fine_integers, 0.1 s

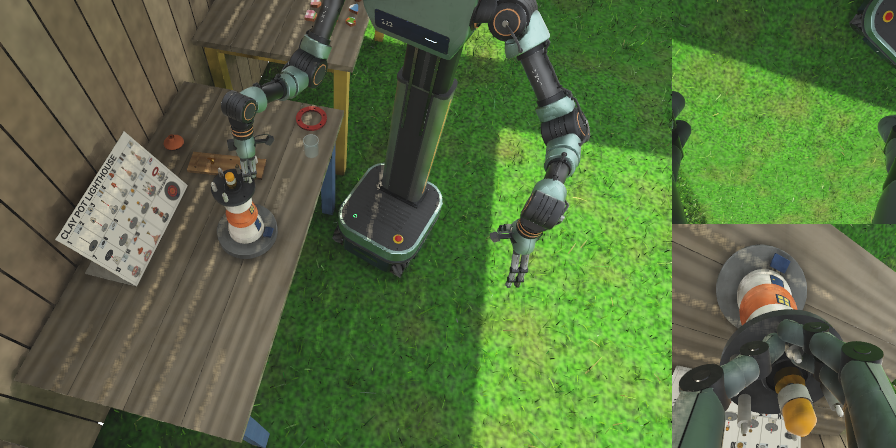R 615 -242 320, 19 8 -98, 64 75 19, 0, tips 0 -7 146, 12 3 146, -12 12 147. L 466 511 338, 1 -1 -100, -83 -56 0, 126, tips 0 79 143, 12 -78 144, -12 -78 144. Base. Camera 1168 414 1444, -42 -26 -87, -54 84 0
61500,-24164,31974,10418,27960,2155,0,0,-736,14563,1152,340,14570,-1151,1206,14742,46646,51141,33838,27673,-14699,180,12610,0,7919,14289,1151,-7803,14423,-1152,-7795,14407,0,0,0

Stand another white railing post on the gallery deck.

61548,-24184,31487,10416,27961,2155,0,0,-174,14330,1151,240,14533,-1151,536,14504,46634,51142,33842,27681,-14703,172,12610,0,7971,14288,1151,-7758,14478,-1152,-7746,14468,-7,-1,0
